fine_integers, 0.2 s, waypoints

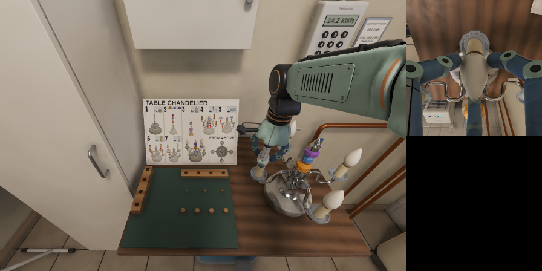R 421 18 228, 0 0 -100, 86 -50 0, 36, tips 0 -26 146, 23 13 145, -22 13 146. Base. Head 0 41. Camera 60 210 636, 75 0 -66, 0 -100 0
42053,1786,22751,-27214,-15662,-4,3592,0,-2620,14552,2314,1252,14537,-2178,1299,14559,0,0,0,-3,7163

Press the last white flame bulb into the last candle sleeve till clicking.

42039,1751,22749,-27215,-15663,-12,3896,0,-2757,14569,2347,1296,14526,-2378,1388,14615,8,1,1,-5,7164
